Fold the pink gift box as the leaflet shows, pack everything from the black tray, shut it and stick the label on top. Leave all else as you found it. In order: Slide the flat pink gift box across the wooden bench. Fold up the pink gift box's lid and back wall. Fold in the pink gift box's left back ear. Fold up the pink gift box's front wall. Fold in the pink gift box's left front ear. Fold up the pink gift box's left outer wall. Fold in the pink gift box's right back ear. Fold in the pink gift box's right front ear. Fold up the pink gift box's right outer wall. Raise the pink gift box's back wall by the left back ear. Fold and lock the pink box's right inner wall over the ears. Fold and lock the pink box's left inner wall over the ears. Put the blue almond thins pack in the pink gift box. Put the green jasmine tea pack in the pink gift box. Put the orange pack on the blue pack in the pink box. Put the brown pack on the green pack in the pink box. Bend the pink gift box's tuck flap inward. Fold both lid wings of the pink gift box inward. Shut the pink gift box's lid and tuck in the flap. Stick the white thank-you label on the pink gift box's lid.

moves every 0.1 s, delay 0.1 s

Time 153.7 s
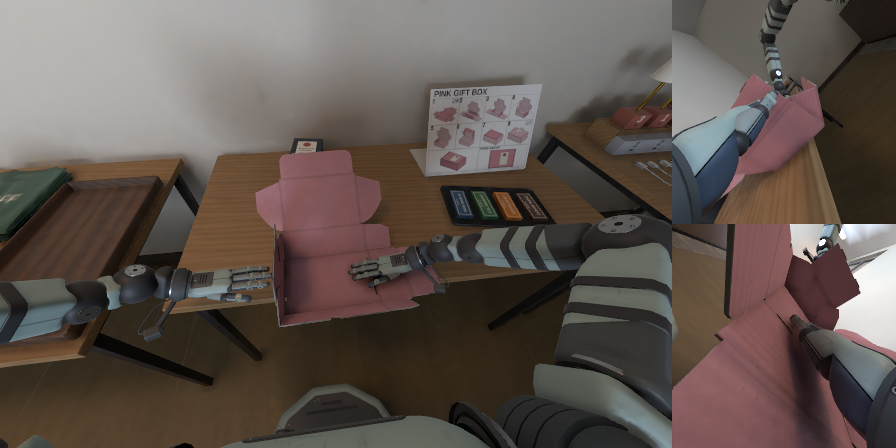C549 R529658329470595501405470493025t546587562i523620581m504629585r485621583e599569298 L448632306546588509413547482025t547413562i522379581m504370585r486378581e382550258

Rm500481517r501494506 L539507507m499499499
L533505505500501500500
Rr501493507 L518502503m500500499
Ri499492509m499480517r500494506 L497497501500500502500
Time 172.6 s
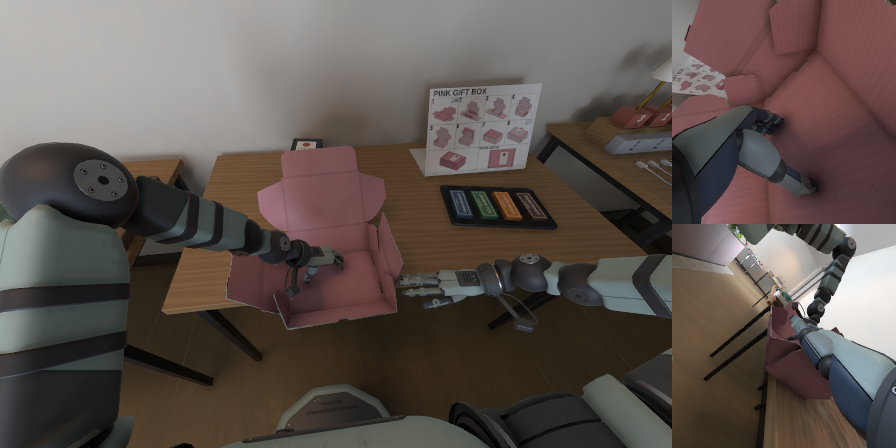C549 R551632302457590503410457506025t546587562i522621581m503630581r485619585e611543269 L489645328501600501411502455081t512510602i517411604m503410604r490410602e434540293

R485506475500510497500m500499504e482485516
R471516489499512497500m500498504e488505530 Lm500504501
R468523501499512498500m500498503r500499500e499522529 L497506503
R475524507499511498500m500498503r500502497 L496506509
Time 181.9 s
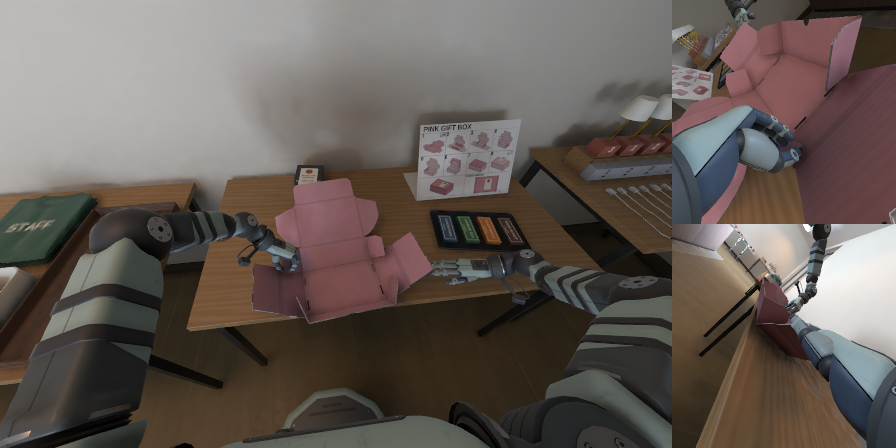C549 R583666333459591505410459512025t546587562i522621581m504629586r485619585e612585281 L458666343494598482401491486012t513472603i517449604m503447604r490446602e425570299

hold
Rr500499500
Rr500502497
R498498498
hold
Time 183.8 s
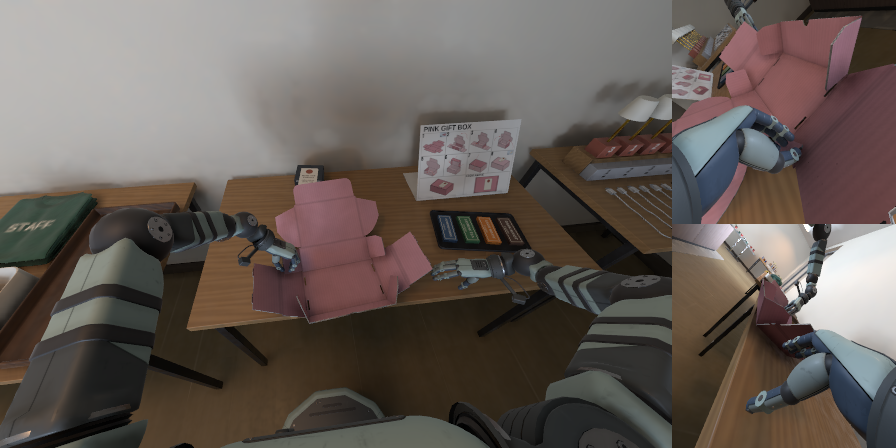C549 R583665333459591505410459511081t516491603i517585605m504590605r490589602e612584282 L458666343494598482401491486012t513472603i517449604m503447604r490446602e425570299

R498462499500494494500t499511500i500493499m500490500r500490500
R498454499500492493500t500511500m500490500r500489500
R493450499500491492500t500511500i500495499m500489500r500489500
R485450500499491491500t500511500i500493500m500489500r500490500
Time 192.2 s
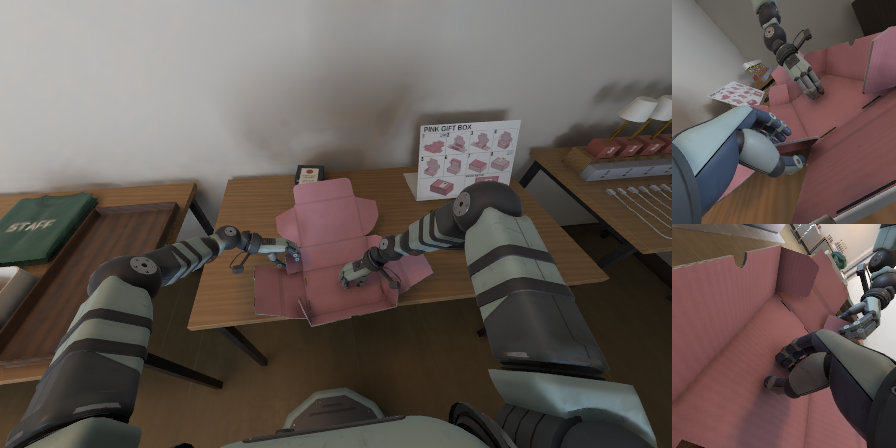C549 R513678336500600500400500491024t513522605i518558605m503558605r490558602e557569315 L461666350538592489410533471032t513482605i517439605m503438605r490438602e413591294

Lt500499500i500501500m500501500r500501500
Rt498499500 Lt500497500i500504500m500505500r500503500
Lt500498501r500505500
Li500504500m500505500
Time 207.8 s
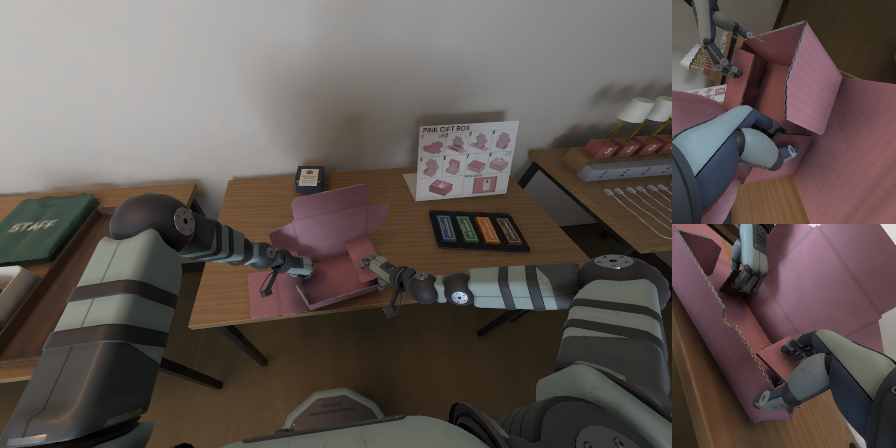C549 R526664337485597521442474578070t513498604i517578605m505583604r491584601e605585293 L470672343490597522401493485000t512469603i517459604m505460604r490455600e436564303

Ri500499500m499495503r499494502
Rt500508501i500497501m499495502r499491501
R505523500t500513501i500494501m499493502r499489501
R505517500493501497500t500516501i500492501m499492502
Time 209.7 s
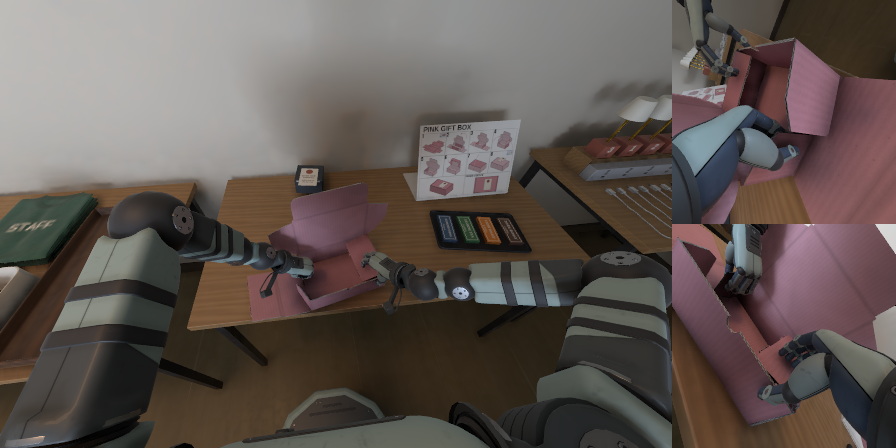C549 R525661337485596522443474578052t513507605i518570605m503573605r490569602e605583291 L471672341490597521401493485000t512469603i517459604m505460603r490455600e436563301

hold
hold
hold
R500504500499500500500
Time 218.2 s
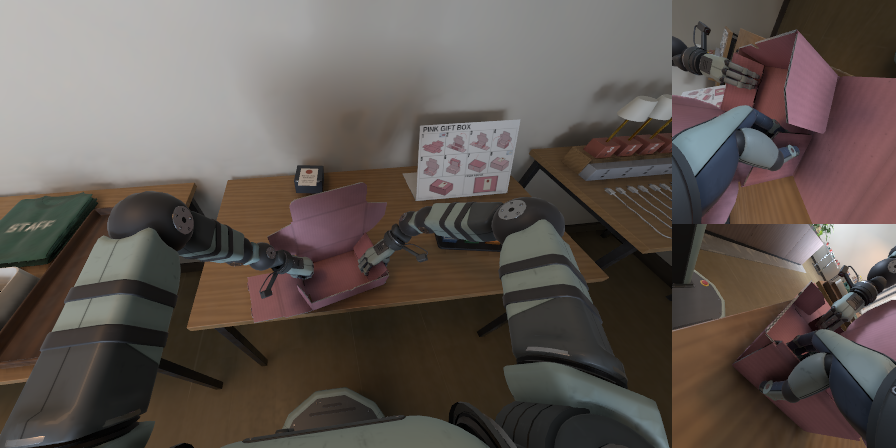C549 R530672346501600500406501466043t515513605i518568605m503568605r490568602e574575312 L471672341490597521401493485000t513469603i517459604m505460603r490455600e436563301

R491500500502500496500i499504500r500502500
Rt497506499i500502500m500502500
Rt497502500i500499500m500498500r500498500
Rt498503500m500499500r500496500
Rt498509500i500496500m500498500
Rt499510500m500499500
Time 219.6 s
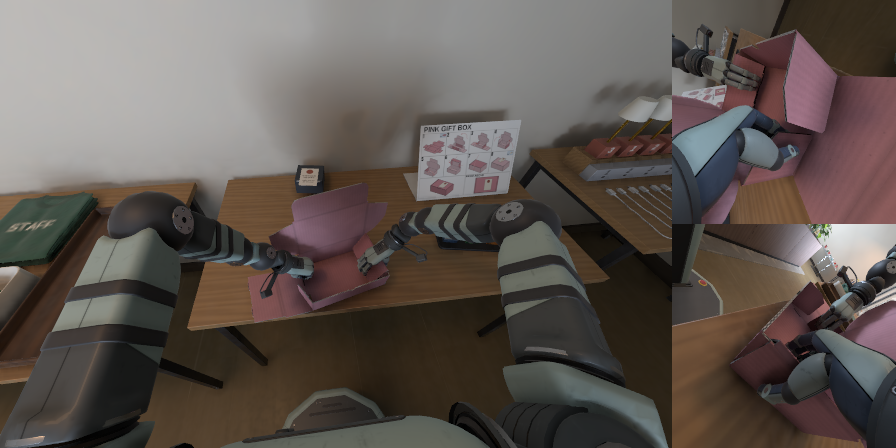C549 R530672347497600500406497465050t514509604i517571605m503571605r490569602e575576312 L471672341490597521401493485000t513469603i517459604m505460603r490455600e436563301

R506499498497502509500t500498500i500502500m500502500r500502500
R505499497497505508500t500496500i500503500m500504500r500505500
R505499496497510507500i500501500m500502500r500505500
R505499494498514506500t499494500i500504500m500505500r500509500
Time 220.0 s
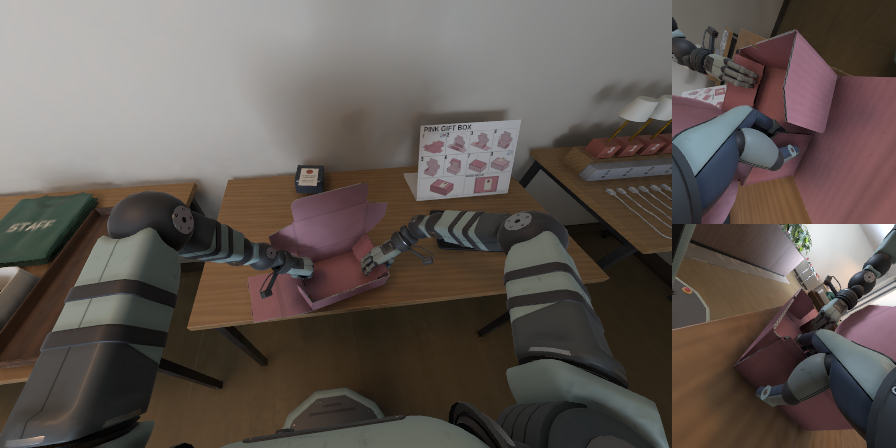C549 R532672346484599496406484469057t514506604i517575605m503575605r490574602e580581309 L471672340490597521401493485000t513469603i517459604m505460603r490455600e436563301

R505499492499516504500t499498500i500501500m500501500r500503500
R503499492500518503500t499496500i500504500m500503500r500502500e528504483
R502498492500518502500i500502500
R501499492500518501500t499496500i500504500m500504500r500502500
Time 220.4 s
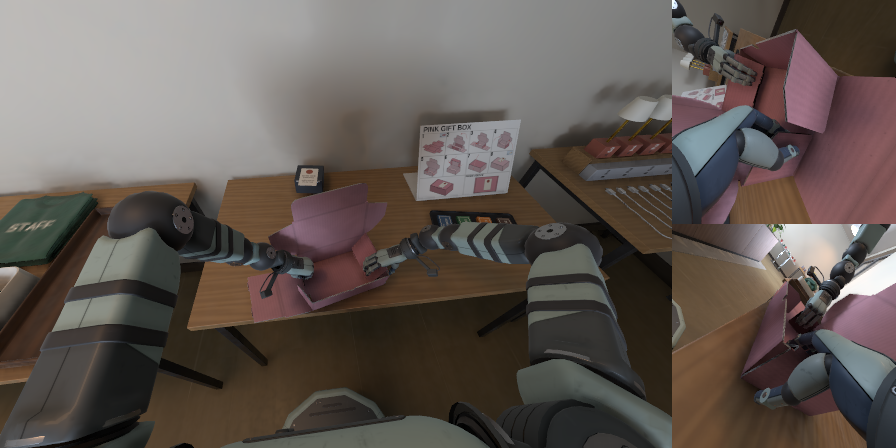C549 R533672343477597498403477491065t513501605i517578605m503580605r490581602e591582303 L471672341490597521401493485000t513469603i517459604m505460603r490455600e436563301

R499498493500518500500i500501500m500502500
R498498492499519499500t500497500i500502500r500501500
R498498492499518498500r500501500
R497499493500518498500
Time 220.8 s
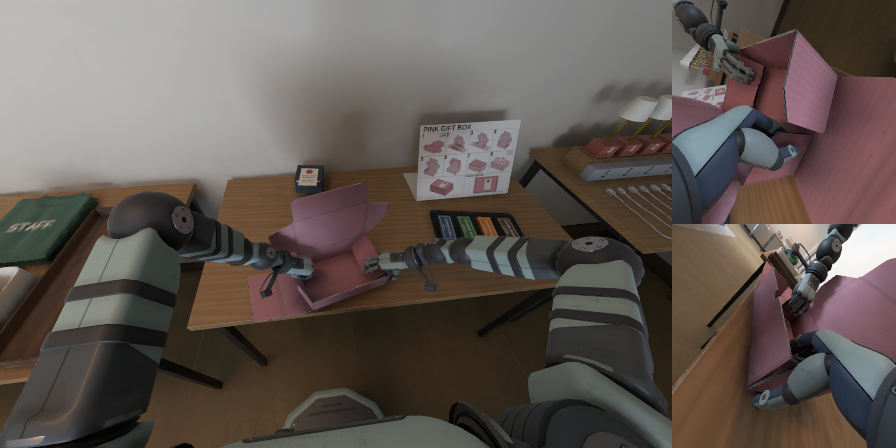C549 R533671340477597504404477517073t513497605i517582605m503583605r490584602e600582297 L471672341490597521401493485000t513469603i517459604m505460603r490455600e436563301

R496499494500518499500i500501500r500499501
R495499496499518500500r500498501
R495499497499518499500r499497501
R494499498499518499500r499496501
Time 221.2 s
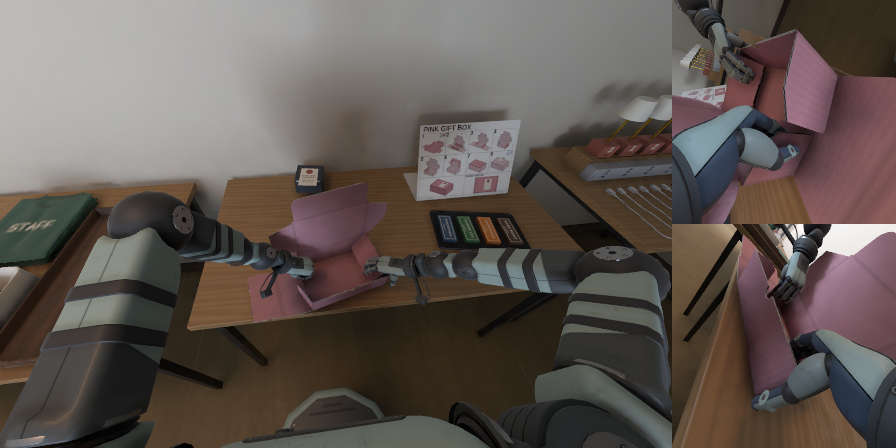C549 R532671338481598509412479542075t513496604i517583605m503583605r490586602e604582293 L471672341490597521401493485000t513469603i517459604m505460603r490455600e436563301

R493499498499518499500e503507496
R493500499499519499500r499496500e500508499
R493500499500519499500r498496500e497507502
R493500500500519499500e494504506
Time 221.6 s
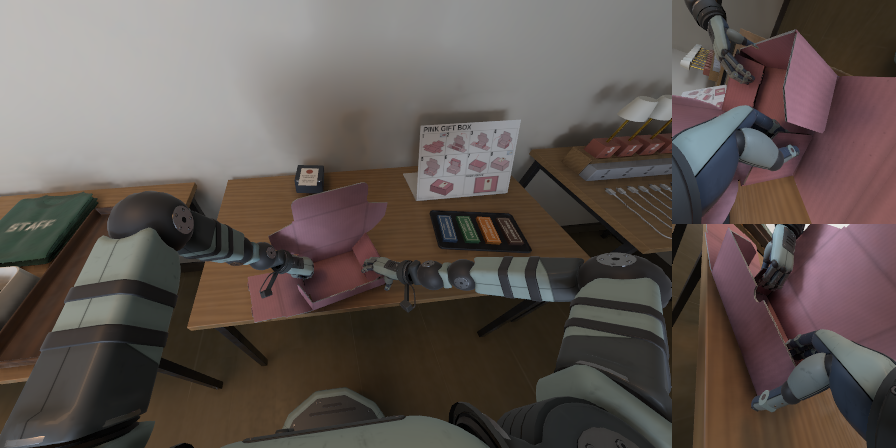C549 R530670337485598512425481564075t513496604i517583605m503583605r491585602e605584292 L471672341490597521401493485000t513469603i517459604m505460603r490455600e436563301

R493500501499518500500
R495500503499511500500
R497500506
R499501508r497499500
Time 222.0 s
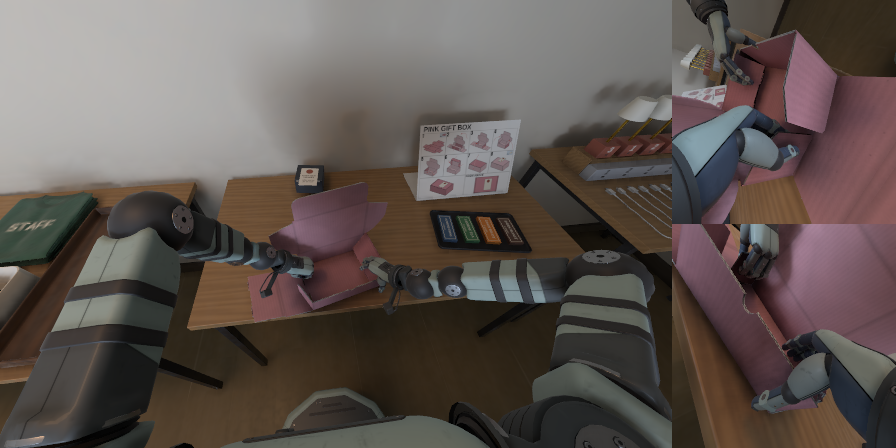C549 R527670338489598514441482579075t513496604i517583605m503583605r491582602e603586294 L471672341490597521401493485000t513469603i517459604m505460603r490455600e436563301

R499501508
R500501506r496501500
Rr496502501
hold
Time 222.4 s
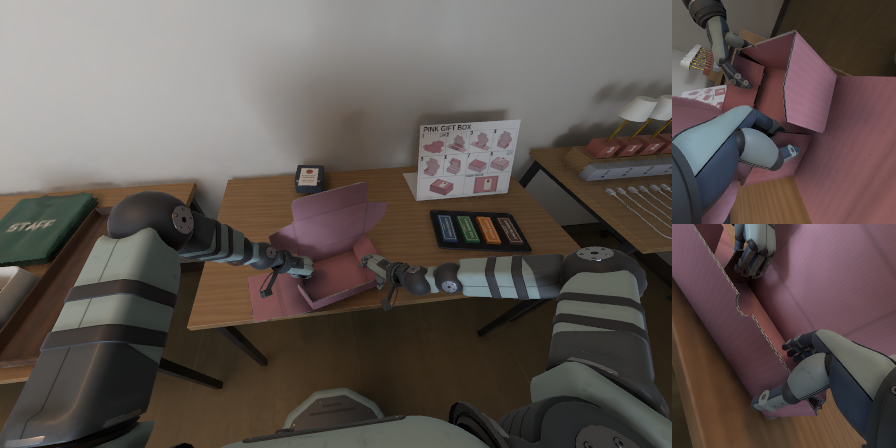C549 R526670340489598514441482579075t513495604i517583605m503583605r490581602e601585296 L471672341490597521401493485000t513469603i517458604m505460603r490455600e436563301

hold
R500501502r497501500
R500501503
R499501504r497502500
R499501504t499500500
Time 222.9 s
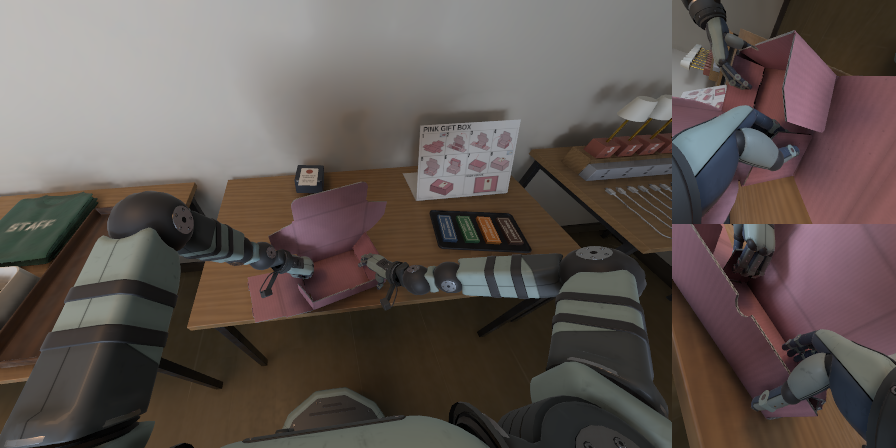C549 R526670340489598515441482579075t513495604i517583605m503583605r489583603e601585296 L471672341490597521401493485000t513469603i517458604m505460603r490455600e436563301

R499501504
R499500504r498500499
R499500504
R498500504
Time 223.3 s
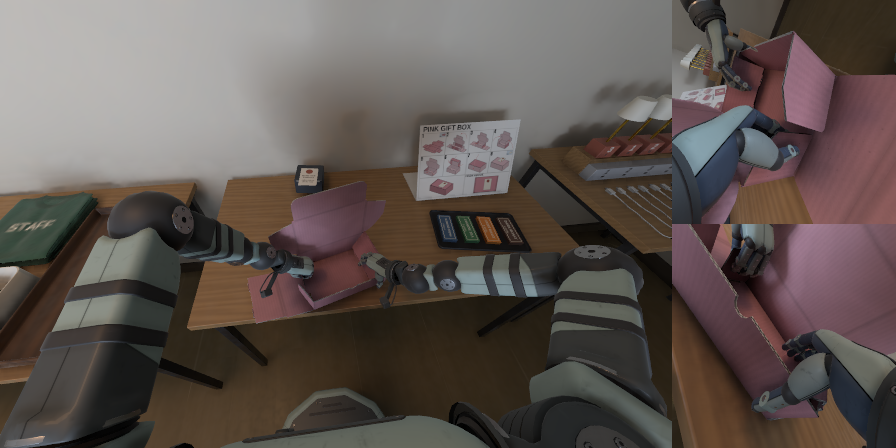C549 R526670341489598514441482579076t512495604i517583605m503583605r489584602e600585296 L471672341490597521401493485000t513468603i517458604m505460603r490455600e436563301

Rt501502501
R498500503r499499500
R498500504
R498500503r500500501
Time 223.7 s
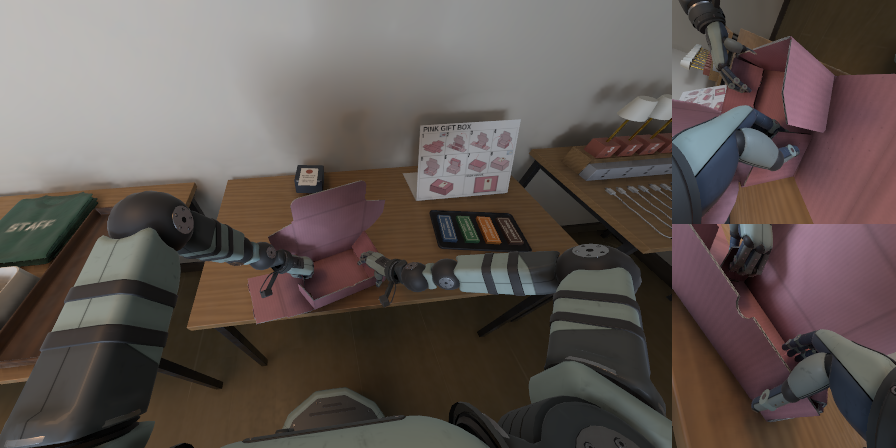C549 R525670342489598514441482579075t512495605i517583605m503583605r488583602e600585297 L471672341490597521401493485000t513468603i517458604m505460603r490455600e436563301

R498501502
hold
Rt501501500
hold
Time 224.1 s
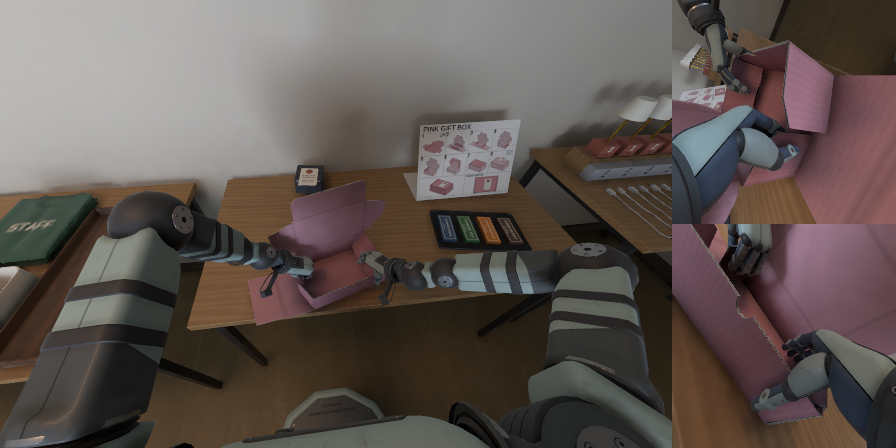C549 R525670343489598515442482579075t513496605i517583605m503583605r489584602e599585297 L471672341490597521401493485000t513468603i517458604m505460603r490455600e436563301

Rt501501499
R500501501
R501501501
R503501501
R503501502r500500499
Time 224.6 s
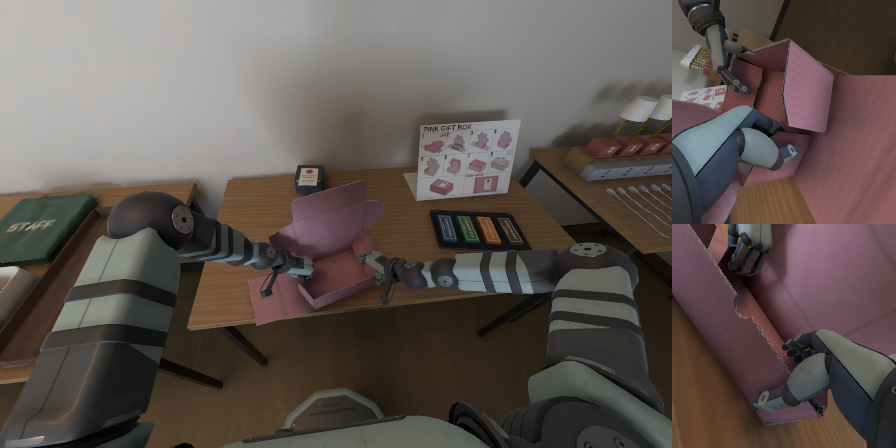C549 R525670343489598514441482579074t514497604i517583605m503583605r489584602e599585297 L471672341490597521401493485000t513468603i517458604m505460603r490455600e436563301

R503501502t499500500
R503501502
R504501503t499499501r499499501
R504501503500501500500
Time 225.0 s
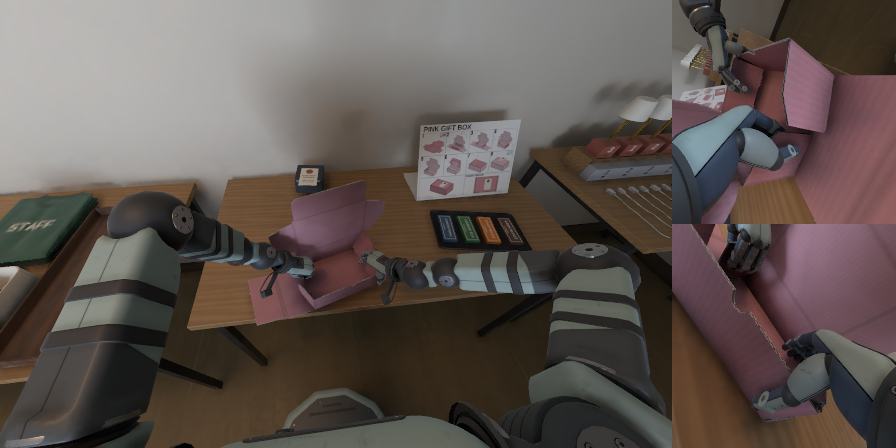C549 R526670344489598514441482579074t513496604i517583605m503583605r491584601e600585297 L471672341490597521401493485000t513468603i517458604m505460603r490455600e436563301

R504501503r498499501
R504501502t499501500
R504501502
R504501503t499501500r497498500
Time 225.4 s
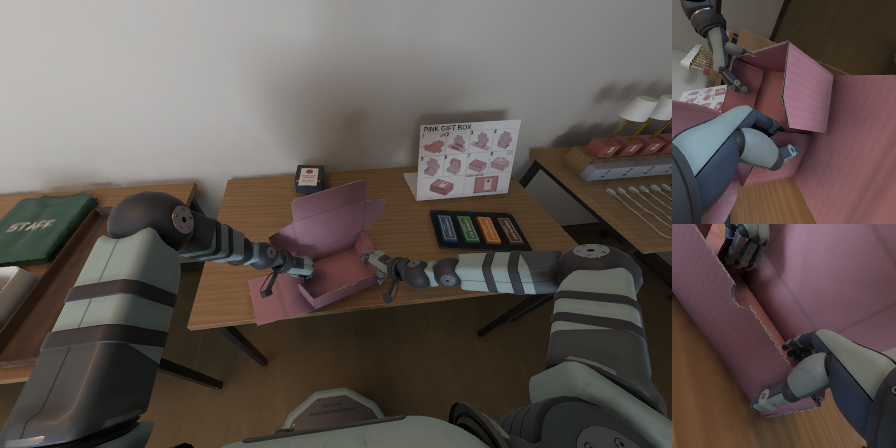C549 R528671344489598514441482579075t513495605i517583605m503583605r491584602e600585296 L471672341490597521401493485000t513468603i517458604m505460603r490455600e436563301

R504501502
R504501502
R505501503
R506501503
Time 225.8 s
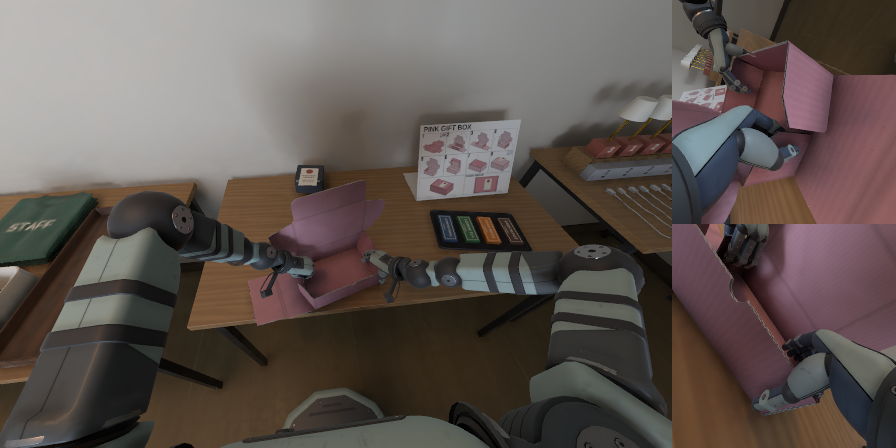C549 R529671345489598514441482579075t512495605i517583605m503583605r490584602e600585296 L471672341490597521401493485000t513468603i517458604m505460603r490455600e436563301

hold
hold
Rr495497501
hold
Rr495496501
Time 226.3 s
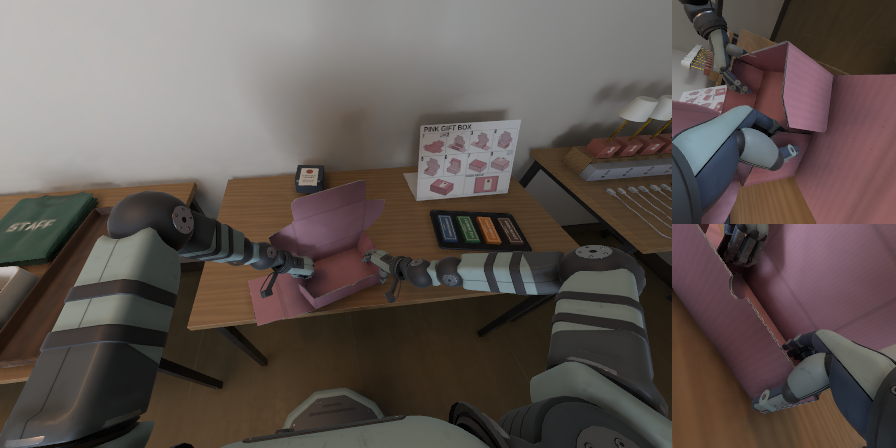C549 R529671345489598514441482579075t512496605i517583605m503583605r491585602e601585296 L471672341490597521401494485000t513468603i517458604m505460603r490455600e437563301

R504500502
R504500502500503499500r494496500
R504500503500504499500
R504500503500505500500
R505500503500505500500r494495501
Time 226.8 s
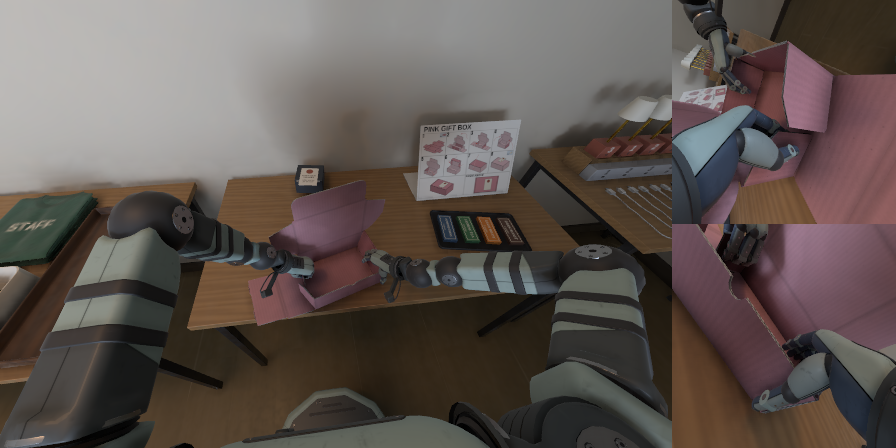C549 R529671345489598514441482579075t512496605i517583605m503583605r491585602e601585296 L471672341490597521401494485000t513468603i517458604m505460603r490455600e437563301

R505500502500505500500t501500500
R505500502501505500500
R506500503501506500500r493494501
R506500503500506499500
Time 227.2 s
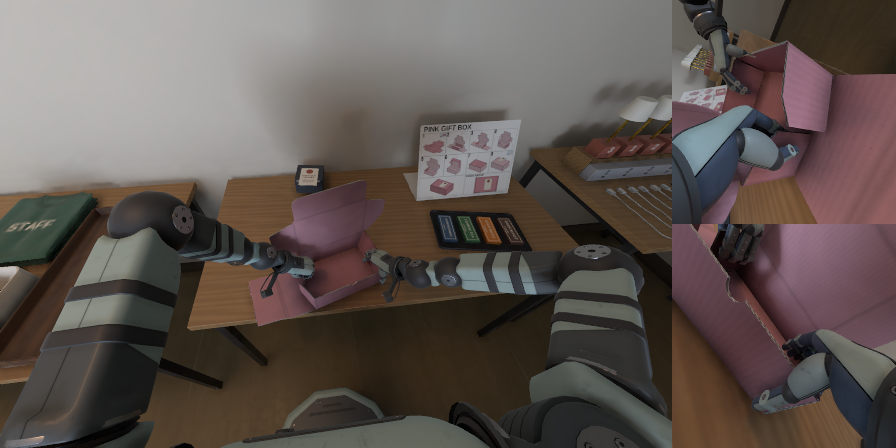C549 R529671345489598514444482581075t512495605i517583605m503583605r491585602e601585296 L472672341491597521401494485000t513468603i517458604m505459604r490455600e437563301

R506500503500505499500
R505500502500505500500
R505500502500506500500r493494500
hold
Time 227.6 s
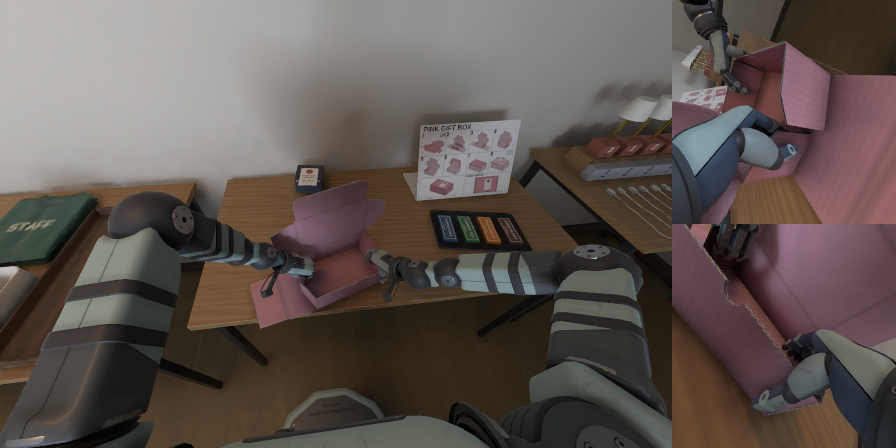C549 R530671345490598514447482583075t513495605i517583605m503583605r490584602e600585296 L472672341491597521401494485000t513467603i517457604m505459604r490455600e437563301

hold
hold
Rt500501500r496494501
hold
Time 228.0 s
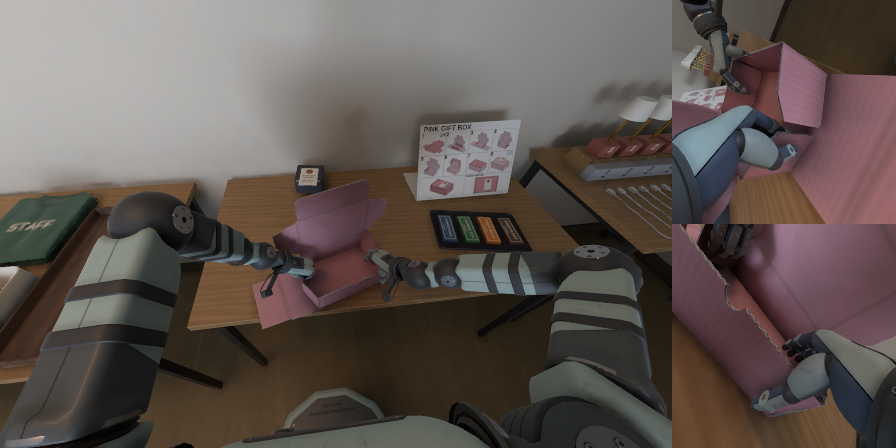C549 R530671346490598515449482584075t513495604i517583605m503583605r488584602e600585296 L471672341491597521401494485000t512467603i517458604m505458604r490455600e436563301

hold
R504500501501501499500
R505501499501499499500
R506501497500497500500r497495501
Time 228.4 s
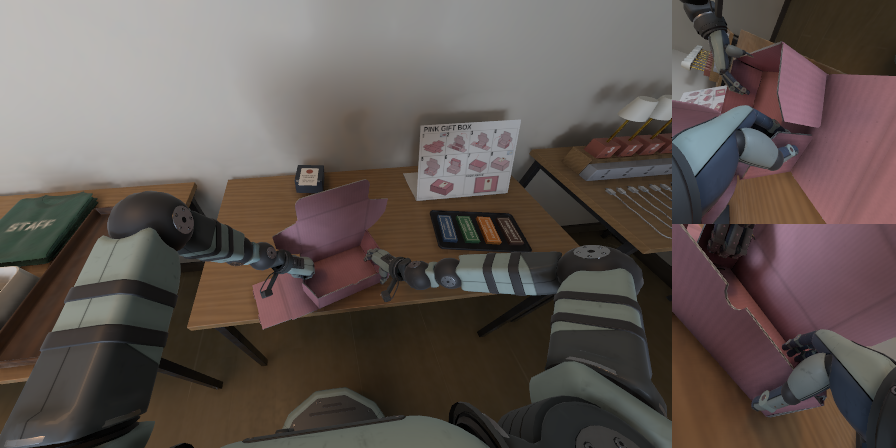C549 R530671346490598515448482584075t513496604i517583605m503583605r488583602e601585296 L471672341491597521401494485000t512467603i517458604m505458604r490455600e436563301

R506501496500495500500
R507501496500491499500e507500493
R510501496500487499500r498495501
R512501497500484500500
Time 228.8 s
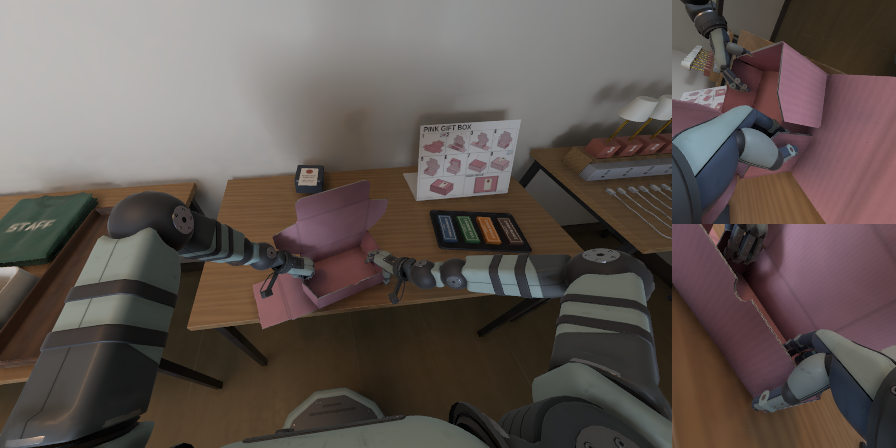C549 R532672344489598514439482577075t513496604i517583605m503583605r487584602e602585294 L471672340491597521401494485000t512467603i517458604m505458604r490455600e436563301

R512501498500482500500t500501500r500495501
R510502499500482499500t500503501i500499501r502497500
R509501501500481499500t500508501i500496501m500498500r502496500
R507501502500481500500t500514501i500492501m500496500
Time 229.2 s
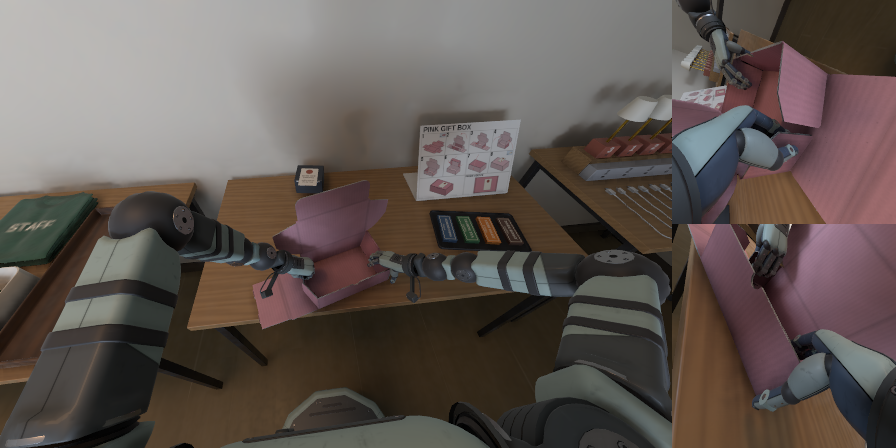C549 R536672344486598511421482558073t513498605i517583606m503583605r489585602e604583292 L471672341491597521401494485000t512467603i517458604m505458604r490455600e436563301

R506501504500481500500t501520500i500489501m500494500
R505501505500481499500t501524498i500487500m500492500r500495501
R504501505499482499500t501518497i500488499m500492499
R502501506499483499500t499485499i500505498m501500500r500492501
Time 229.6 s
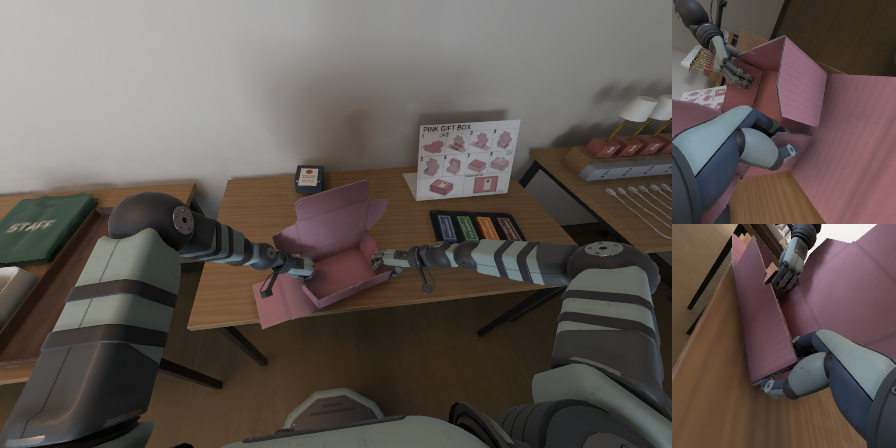C549 R538672345483598507408482534040t513519605i517569607m503575605r490584602e602582295 L471672341490597521401494485000t512467603i517458604m505458604r490455600e436563301

R500501507499484499500t500485500i500501499m500496500r500483500
R500502507500485499500t500488499i500501499m500492500r499484500
R500502507500485499500t500496499i500501500m500499500r499495500
R501502507500485499500t500500499i500502500m500501500r499495500
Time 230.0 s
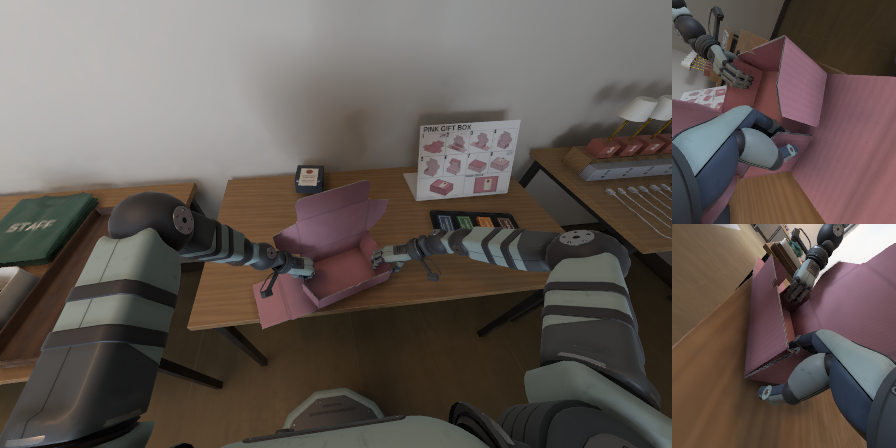C549 R538672348482598503402482511049t513507604i517569605m503570605r490575602e596581301 L471672341491597521401494485000t512467603i517458604m505458604r490455600e436563301

R500502507500486498500t500502500i500499500m499500500r499498500
R498502506500487498500t500503501i500499500m500499500r499499500
R498502506500487498500t500510500i500495500m500497500r500498500
R497502505500489499500t501519498i500491499m500494499r500497500
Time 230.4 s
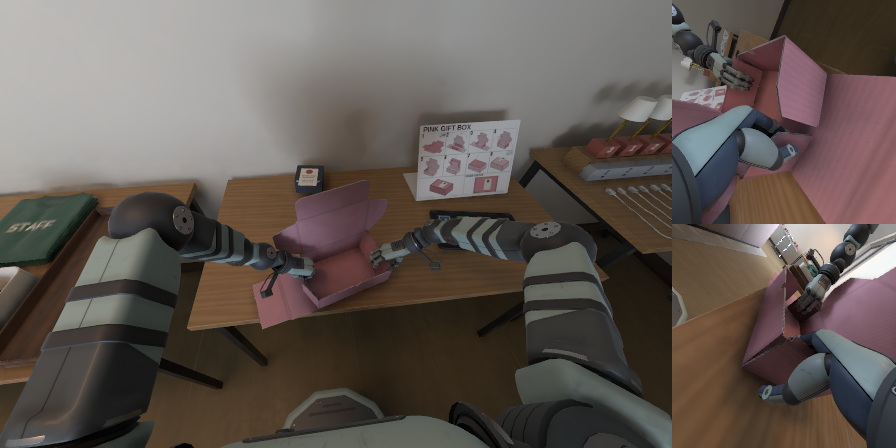C549 R538673351484599499402484490049t513509604i517569605m503571605r490575602e588582306 L471672341491597521401494485000t512467603i517458604m505458604r490455600e436563301

R497501504500490499500t502526494i500486498m500491498r500496500
R497501503500491498500t502521494i500487498r500496500
R497502503500491498500t501512496r500496500
R497502502500491498500t500509497i499486497m500490499r500496500
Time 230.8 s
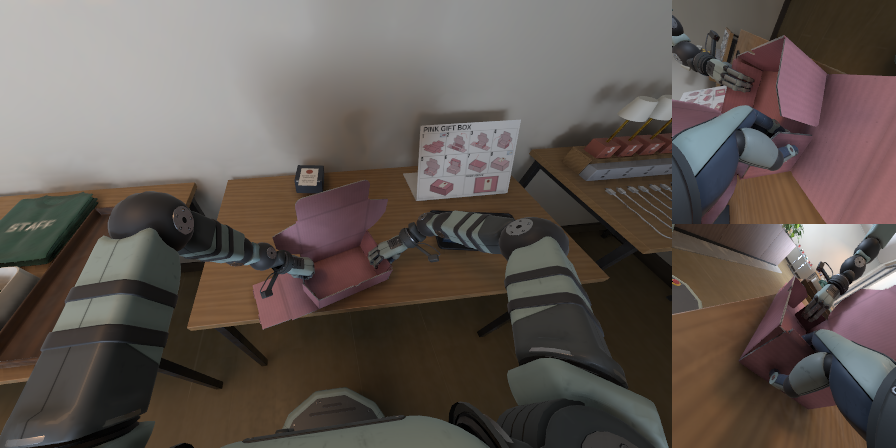C549 R538673352486599497404486476018t515532600i518561605m504564604r490570602e581583309 L471672340491597521401494485000t512467603i517458604m505458604r490455600e436563301

R496501502500491499500t500506499i499488498
R495501502501492499500t500515494i500484496m500491499r500495500
R495502502501493499500t500516493i500487496m500495499
R495502501501495498500t500519491i500487495m500496499r500495500
